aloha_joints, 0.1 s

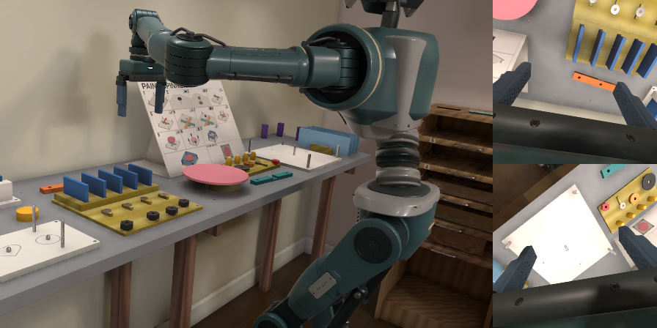R joints 17 92 1 126 -65 92 -120, 316 -319 257, 3 29 -96, 35 89 28, 110. L joints 84 56 -72 88 -94 103 -149, 500 344 208, 0 0 -100, 0 100 0, 110. Torso joints 390. Base. Camera -336 1119 389, 53 -81 -25, -82 -57 10
[1.471, 0.983, -1.265, 1.533, -1.636, 1.791, -2.606, 1.00, 0.298, 1.611, 0.018, 2.199, -1.139, 1.597, -2.100, 1.00, 0.390, 0.000, 0.000, 0.000]

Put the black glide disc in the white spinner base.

[1.474, 0.981, -1.264, 1.530, -1.634, 1.794, -2.607, 1.00, 0.517, 1.465, -0.251, 2.140, -1.191, 1.592, -2.004, 1.00, 0.388, 0.000, 0.000, 0.000]
